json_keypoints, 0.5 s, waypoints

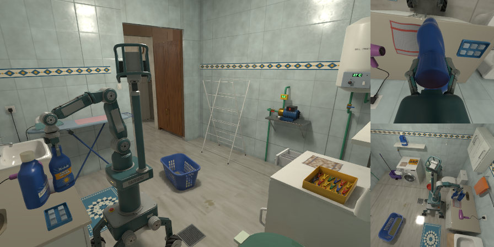R 412 68 1088, -1 1 -100, -14 99 1, 48. Base. Camera 516 1332 1553, -61 -74 -29, -76 65 -2
{"arm": {"points": [413.2, 67.4, 1207.7, 416.7, 34.7, 1087.3, 406.9, 102.2, 1088.0]}, "base": [0.0, 0.0, 0.000]}

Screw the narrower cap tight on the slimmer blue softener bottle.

{"arm": {"points": [454.9, 110.4, 1207.6, 470.9, 87.1, 1087.2, 434.2, 134.4, 1088.0]}, "base": [0.0, 0.9, 0.001]}
